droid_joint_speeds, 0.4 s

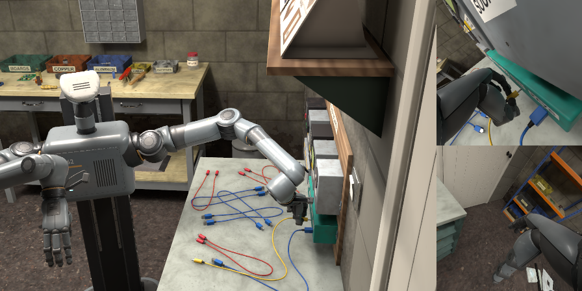R joints 80 58 -48 112 -113 96 -115, 503 -51 201, 0 0 -100, 100 0 0, 96, tips 17 -13 122, 29 106 123, 6 107 125, -18 107 121. L joints 50 105 -65 74 -105 100 -48, 373 680 76, 5 15 -99, 84 -54 -4, 0, tips 26 -34 107, 25 -57 109, 6 -44 64, -13 -42 57. Torso joints 563. Base. Camera 1569 189 1002, -88 16 -45, 19 98 -3

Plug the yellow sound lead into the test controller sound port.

[-0.01, 0.01, 0.01, 0.01, 0.01, 0.00, 0.00, 0.00, 0.000, 0.000, 0.000, 0.000, 0.000, 0.000, 0.000, 0.000, 0.000, 0.000, 0.000, 0.000, -0.01, 0.05, 0.00, 0.10, 0.03, 0.01, 0.06, 0.99, 0.000, 0.000, 0.000, 0.000, 0.000, 0.000, 0.000, 0.000, 0.000, 0.000, 0.000, 0.000, 0.000, 0.000, 0.000, 0.000]
